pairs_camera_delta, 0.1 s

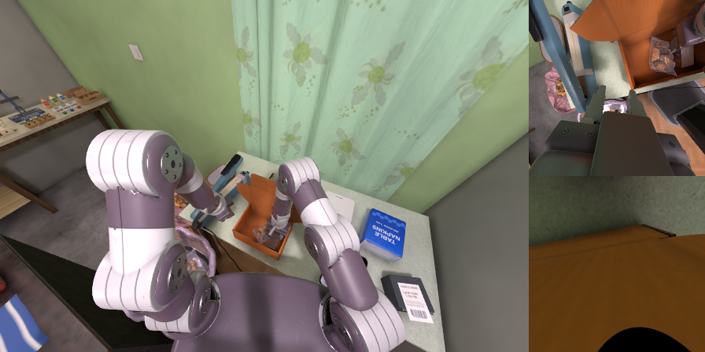R 63 284 859, -1 66 75, 89 35 -29, 39. L -149 139 717, 8 31 95, 56 77 -30, 40. Base. Head 5 48. Camera 1580, 0 -67 -74

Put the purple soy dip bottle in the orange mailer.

R: position x=-3 y=-1 z=+1 rotation rx=-0.5 ry=+0.1 rz=-0.7 grip=+15 | L: position x=-1 y=-1 z=+2 rotation rx=-0.1 ry=+0.1 rz=-0.1 | base forward=+0 left=+0 turn_left=+0.0
